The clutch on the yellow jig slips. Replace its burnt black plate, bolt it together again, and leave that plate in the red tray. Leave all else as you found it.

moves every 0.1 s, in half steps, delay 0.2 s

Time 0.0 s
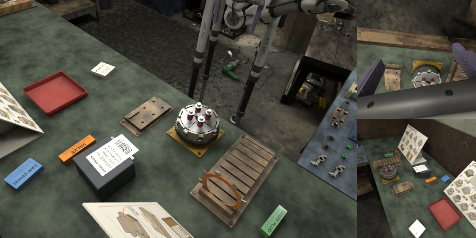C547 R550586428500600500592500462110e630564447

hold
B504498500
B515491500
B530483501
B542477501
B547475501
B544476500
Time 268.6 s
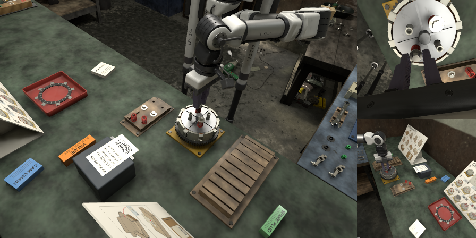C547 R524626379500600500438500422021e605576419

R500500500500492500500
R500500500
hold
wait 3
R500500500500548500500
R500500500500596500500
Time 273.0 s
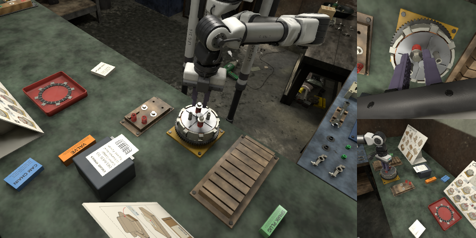C547 R524627379500600500600500491021e605579418

R500500500501378502500e502506499
R500500500500378500500e503502501
R500500500500378500500e503512497
R500500500500378500500e501496502
R500500500500378500500e501498502
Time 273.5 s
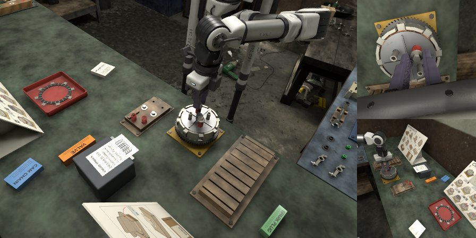C547 R524627379500600500554499584021e604576419

R500500500500380500500e501494502
R500500500500380500500e502502499
R500500500500378500500e500500500
R500500500500378500500e500502500
R500500500500378500500e501498502
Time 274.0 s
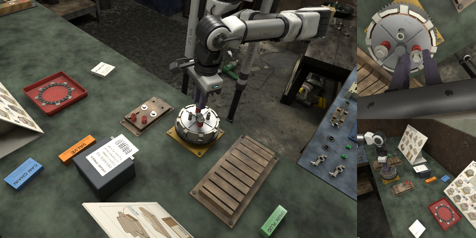C547 R524627379500600501451500587021e604575419

R500500500500378500500e502502499
R500500500500378500500e500500500
R500500500500378500500e499502498
R500500500500378500500e498498501
R500500500500380500500e499502498
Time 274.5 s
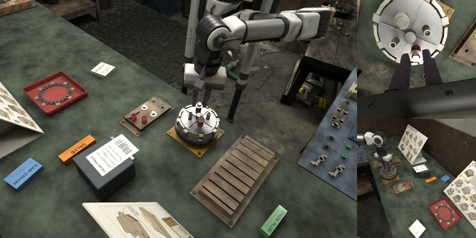C547 R524627379500600500400500496021e605576419

R500500500500380500500e500500500
R500500500500386500479e498498501
R500500500500424500500
R500500500500466500500
hold
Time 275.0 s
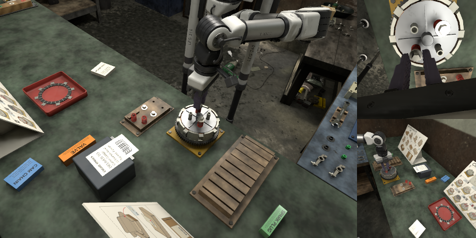C547 R524627379500600500452500412021e605575419

hold
hold
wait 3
R500500500500544500500e502524489
R500502500500590500500
R500502500500612500500
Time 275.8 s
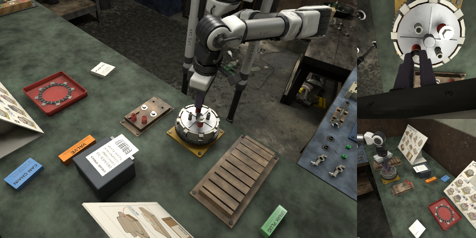C547 R524627379500600500458500409011e605575420

R500500500500612500500
R499500498500612500500
R499502498500612500500e499510496
R500502500500612500500
R500502500500612500500e502506499
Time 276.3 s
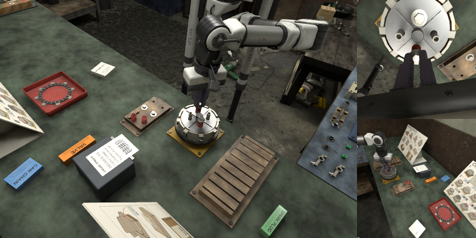C547 R524627379500600500403500477011e605584416

R500502500500612500500e501494502
R500500500500612500500
R500502500500612500500e500500500
R499500498500612500500e500500500
R500500500500612500500e500500500
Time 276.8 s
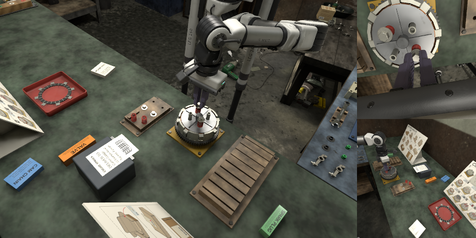C547 R524627379500600500428500569011e605585416

R500500500500612500500e501496502
R500500500500614500500
R500500500500614500500e501498502
R500500500500612500500e501496502
R500500500500612500500
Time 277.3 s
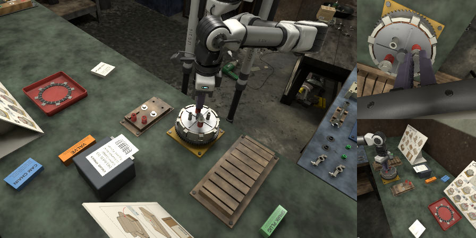C547 R524627379500600500520500598011e605585415

R500500500500612500500e498494501
R500500500500608500500
R500500500500582500500e500502500
R498500501500556500500
R500500500500538500500
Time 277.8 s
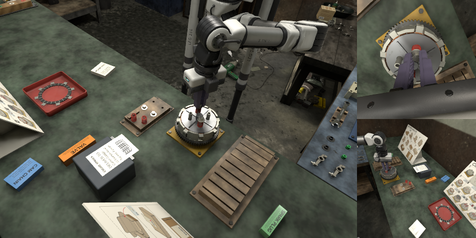C547 R525627379500600500593500537011e605585416

R500500500500532500500e501494502
R500500500500526500500e503482507
R500500500500520500500e501478508
R498500501500516500500
R498500501500512500500
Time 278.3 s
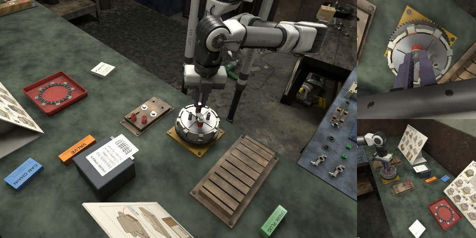C547 R524627379500600500600500500011e605584416

R498500501500510500500
R500500500500496500500
hold
hold
hold
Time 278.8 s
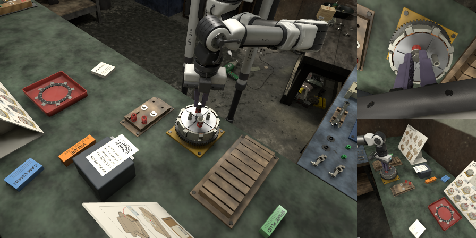C547 R524627379501600500600499493011e605583416

hold
R500500500500504500500
R500502500500506500500
hold
hold
R500502500500504500511
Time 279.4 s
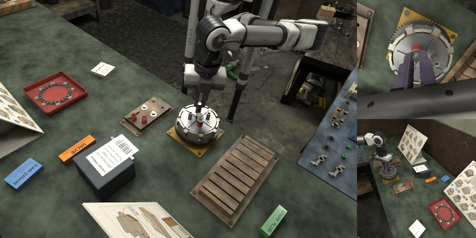C547 R525627379501600500600499493011e605583416

hold
hold
hold
R500498500
R500488500
R496478500500500500504
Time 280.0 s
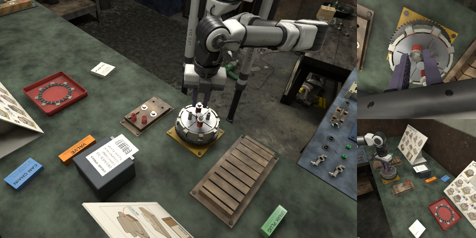C547 R524627379501600500600499492022e605583416

R466470500500502500500
R432468501500506500500
R401478500500508500500
R389492500500510500500
R382500501501510502500
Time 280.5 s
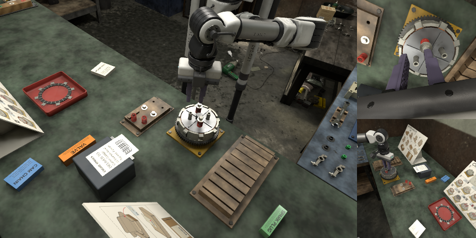C547 R518621379501600500599499490026e599580413

R382502501499510503500
R384512500498510501500
R389526500500508500500
R408556499500506500500
R434580500499506503500
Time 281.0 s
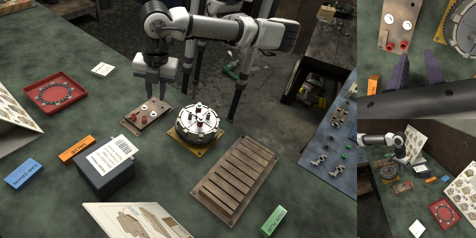C547 R488621379501600500598500481026e573578403

R463580499499504503500
R485562499
R497534499
R500514500
hold
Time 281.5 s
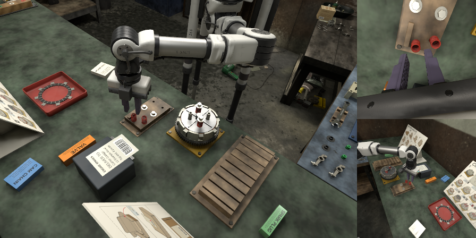C547 R473638379500600500597500477026e560586398

hold
R502512499
R502524499500500500474
R502522499
R500508500
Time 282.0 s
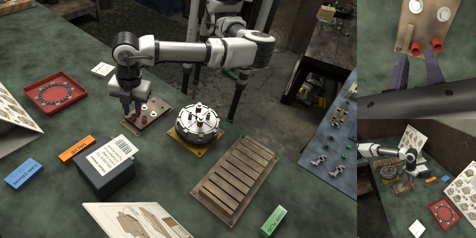C547 R473641379500600500597500477026e561587398

hold
hold
hold
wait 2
R500470500
R502440499
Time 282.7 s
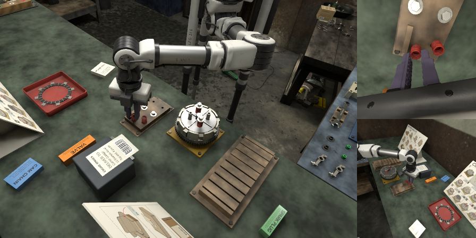C547 R473643379500600500597500477016e561589397

R509412501
R525404499500496500500
R559414492500492500500
R592434488502488499500
R616462483501486497500
